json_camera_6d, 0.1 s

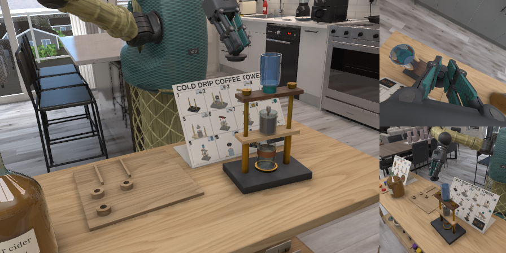R 128 -222 869, 38 91 -17, -82 25 -51, 16. Camera 571, -5 -92 -38
{"arm": {"position": [0.128, -0.222, 0.869], "rotation": [0.426, -0.330, -0.842, -0.823, 0.247, -0.512], "gripper": 0.016}}

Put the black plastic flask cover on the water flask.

{"arm": {"position": [0.179, -0.245, 0.879], "rotation": [0.436, -0.346, -0.831, -0.807, 0.258, -0.531], "gripper": 0.000}}
